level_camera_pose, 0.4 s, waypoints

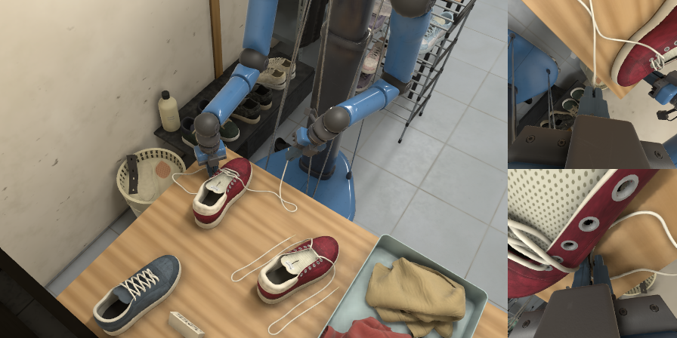R -119 1223 878, 3 100 -7, -94 0 -34, 9. L 139 1130 878, -53 85 6, -85 -52 -8, 2. Base. Camera 2039, 1 81 59, 100 -2 0
R470806469503600493406500466009 L535782469447585506415448492002 B500500500

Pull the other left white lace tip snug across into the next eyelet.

R470807469503600493406500466000 L535782469447585506415448492000
